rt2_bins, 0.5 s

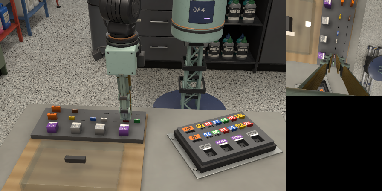R 923 -305 69, 0 1 -100, -100 1 0, 16. Base. Camera 1729 -199 659, -84 -5 -55, -6 100 0

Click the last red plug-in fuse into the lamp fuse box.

0 128 128 118 128 128 128 232 128 128 128
